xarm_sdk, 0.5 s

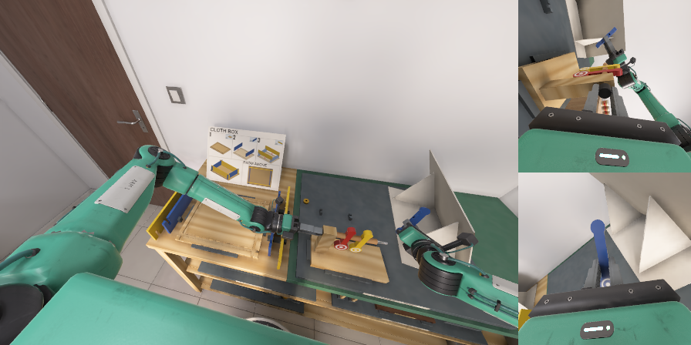R 550 -422 180, 89 -23 -39, -37 -87 -31, 16. L 462 -111 173, 1 -100 -3, -31 -3 95, 22. Base. Camera 135 16 720, 71 16 -68, 22 -98 0
right.set_servo_cartesian([549.9, -422.4, 179.8, -141.4, -59.7, -57.5])
right.set_gripper_position(125)
left.set_servo_cartesian([461.8, -110.9, 172.9, 91.8, -18.0, -0.2])
left.set_gripper_position(174)
base.move(0.0, 0.0, 0.0)

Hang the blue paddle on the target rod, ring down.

right.set_servo_cartesian([483.4, -398.3, 155.0, -49.4, -81.6, -133.3])
right.set_gripper_position(0)
left.set_servo_cartesian([462.0, -110.6, 173.2, 91.4, -18.0, -0.1])
left.set_gripper_position(3)
base.move(-0.1, 0.1, 0.0)
